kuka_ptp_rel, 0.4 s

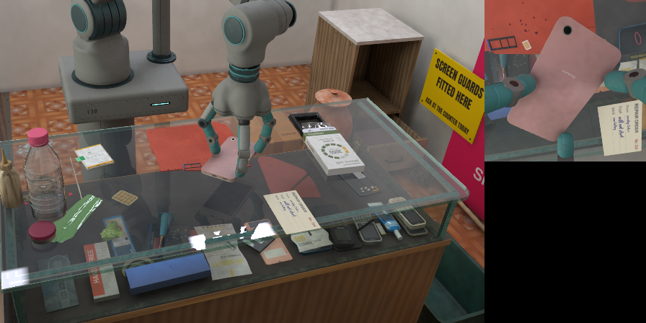R joints -26 17 18 76 0 68 -21, 585 196 75, -1 0 -100, 68 73 -1, 90, tips 0 -48 179, 50 31 179, -50 30 180. Camera 1498 -181 734, -76 32 -57, 35 94 7

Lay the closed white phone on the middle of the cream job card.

PTP_REL {A1 -1.12, A2 16.67, A3 -5.57, A4 -18.31, A5 -0.05, A6 7.13, A7 -20.25}
GRIP(75.4)
